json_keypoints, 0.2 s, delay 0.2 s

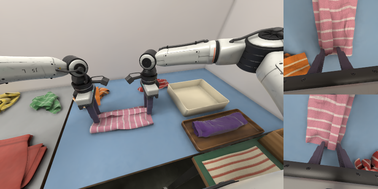R 484 -144 23, -6 0 -100, 100 -2 -6, 42. L 499 112 22, -6 0 -100, -100 1 6, 41. Base. Head -15 42. Camera 151 -22 439, 72 -19 -67, -26 -97 0
{"right": {"points": [491.2, -144.3, 142.8, 452.9, -143.7, 25.0, 514.3, -144.9, 21.1]}, "left": {"points": [507.1, 111.2, 141.9, 468.8, 112.1, 24.1, 530.1, 111.2, 20.2]}, "base": [0.0, 0.0, 0.000], "head": [-0.263, 0.732]}

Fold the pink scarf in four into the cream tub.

{"right": {"points": [479.5, -143.7, 142.9, 444.7, -143.1, 22.8, 514.8, -144.5, 23.0]}, "left": {"points": [494.3, 111.8, 142.2, 459.5, 111.8, 22.2, 529.2, 110.6, 22.2]}, "head": [-0.264, 0.732]}
